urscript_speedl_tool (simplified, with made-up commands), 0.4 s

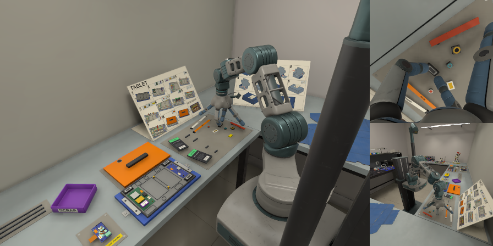R 169 620 1039, 0 100 0, -52 0 -86, 23, tips 0 -21 157, 124 0 139, 0 21 158, -124 0 138. Base. Camera 1473, -2 52 86, 100 4 0

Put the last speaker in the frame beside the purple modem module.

speedl(in_tool([0.000, 0.001, 0.018, 0.00, 0.00, 0.00]), a=5)
rq_move(218)
set_thumb([0.000, 0.000, 0.000])
set_index([0.000, 0.000, 0.000])
set_middle([0.000, 0.000, 0.000])
set_ring([0.000, 0.000, 0.000])
set_base([0.000, 0.000, 0.000])
